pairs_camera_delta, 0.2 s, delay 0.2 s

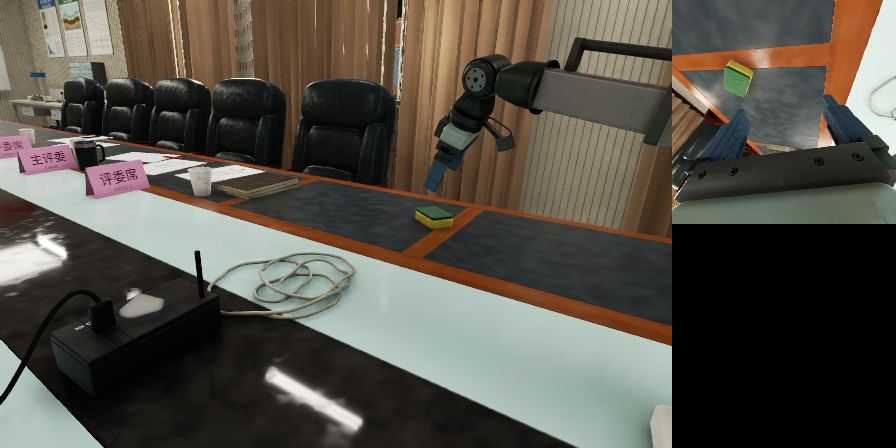R 226 -107 856, -18 69 70, -58 51 -64, 94. Camera 359, 1 -94 -33

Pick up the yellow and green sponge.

position x=+35 y=+2 z=+78 rotation rx=+1.3 ry=+10.9 rz=+13.4
